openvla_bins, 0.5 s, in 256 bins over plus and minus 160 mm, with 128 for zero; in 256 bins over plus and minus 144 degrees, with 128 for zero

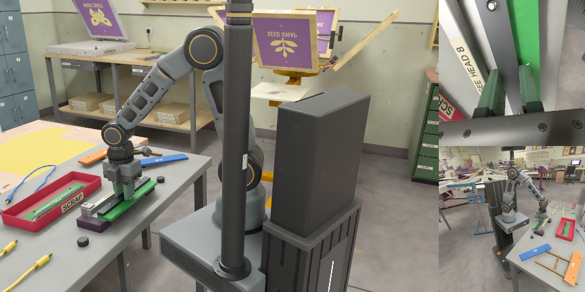R -275 135 1076, 0 93 37, 92 14 -35, 21. Base. Camera 586, 1 -93 -37

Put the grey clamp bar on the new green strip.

128 129 128 128 128 128 106 128 128 128
